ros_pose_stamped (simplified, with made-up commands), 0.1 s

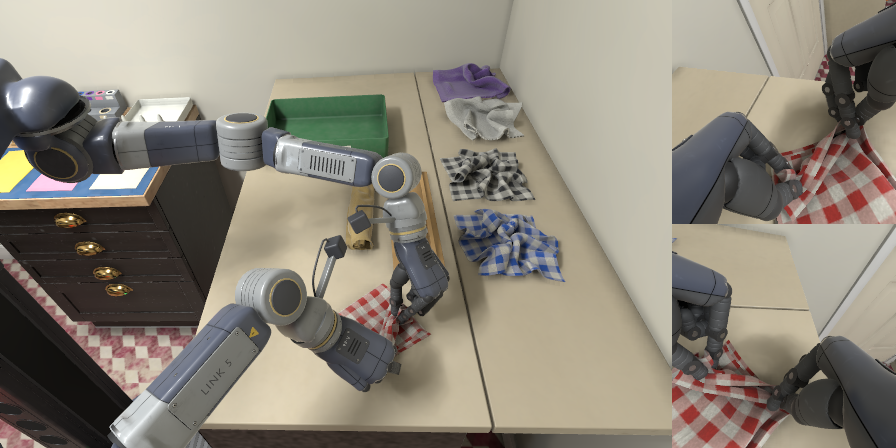R 607 -63 36, 8 34 -94, 87 -48 -10, 0, tips 10 52 122, 21 41 122, 10 61 126, -10 43 56, -22 42 51. L 659 14 34, -28 -13 -95, -68 73 10, 0, tips 18 -35 124, 17 -50 125, 6 -45 63, -10 -43 56, -22 -42 51. Base. Camera 602 -388 641, -7 71 -70, 100 4 -7
right_pose: {position: {x: 0.6070, y: -0.0631, z: 0.0359}, orientation: {x: -0.850, y: -0.495, z: -0.123, w: 0.129}}
right_gripper: {position: 0.0000}
right_thumb: {thumb_x: 0.0105, thumb_y: 0.0516, thumb_z: 0.1221}
right_index: {index_x: 0.0214, index_y: 0.0406, index_z: 0.1220}
right_middle: {middle_x: 0.0102, middle_y: 0.0608, middle_z: 0.1263}
right_ring: {ring_x: -0.0099, ring_y: 0.0434, ring_z: 0.0556}
right_little: {little_x: -0.0218, little_y: 0.0419, little_z: 0.0509}
left_pose: {position: {x: 0.6593, y: 0.0140, z: 0.0339}, orientation: {x: 0.369, y: -0.916, z: 0.007, w: 0.156}}
left_gripper: {position: 0.0000}
left_thumb: {thumb_x: 0.0177, thumb_y: -0.0350, thumb_z: 0.1242}
left_index: {index_x: 0.0169, index_y: -0.0496, index_z: 0.1251}
left_middle: {middle_x: 0.0065, middle_y: -0.0448, middle_z: 0.0628}
left_ring: {ring_x: -0.0101, ring_y: -0.0429, ring_z: 0.0560}
left_little: {little_x: -0.0218, little_y: -0.0417, little_z: 0.0509}
base: {forward: 0.0000, left: 0.0000, turn_left: 0.000}

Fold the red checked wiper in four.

right_pose: {position: {x: 0.6099, y: -0.0661, z: 0.0322}, orientation: {x: -0.850, y: -0.495, z: -0.123, w: 0.129}}
right_thumb: {thumb_x: 0.0199, thumb_y: 0.0834, thumb_z: 0.1027}
right_index: {index_x: 0.0167, index_y: 0.0288, index_z: 0.1149}
right_middle: {middle_x: 0.0046, middle_y: 0.0397, middle_z: 0.1151}
right_ring: {ring_x: -0.0100, ring_y: 0.0437, ring_z: 0.0554}
right_little: {little_x: -0.0215, little_y: 0.0419, little_z: 0.0509}
left_pose: {position: {x: 0.6618, y: 0.0124, z: 0.0318}, orientation: {x: 0.369, y: -0.916, z: 0.008, w: 0.155}}
left_thumb: {thumb_x: 0.0208, thumb_y: -0.0727, thumb_z: 0.1040}
left_index: {index_x: 0.0256, index_y: -0.0124, index_z: 0.1006}
left_middle: {middle_x: 0.0065, middle_y: -0.0448, middle_z: 0.0627}
left_ring: {ring_x: -0.0102, ring_y: -0.0432, ring_z: 0.0559}
left_little: {little_x: -0.0213, little_y: -0.0413, little_z: 0.0515}
